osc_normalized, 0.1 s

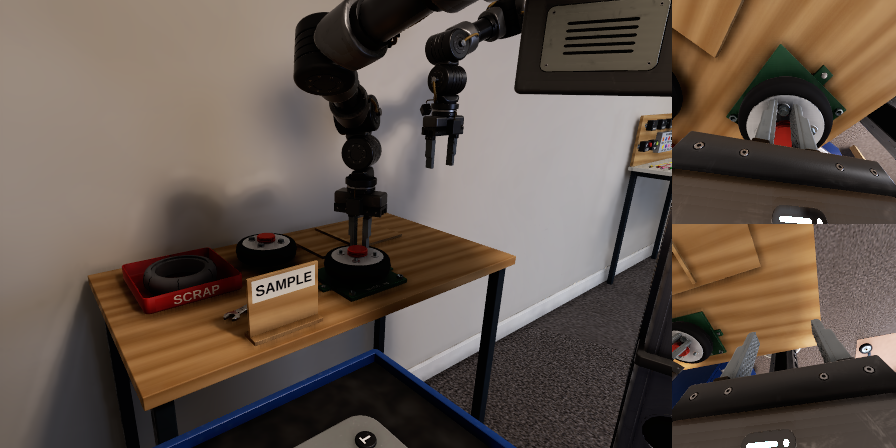R 440 -300 1066, 0 0 -100, -26 -96 0, 70. L 484 3 914, 0 0 -100, -97 -22 0, 19. Base. Camera -46 770 1255, 59 -75 -30, -79 -62 1

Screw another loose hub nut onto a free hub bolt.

[0.000, 0.000, 0.000, 0.000, 0.000, 0.000, -0.28, -0.002, 0.003, 0.074, 0.000, 0.000, 0.000, 0.50, 0.000, 0.000, 0.000]
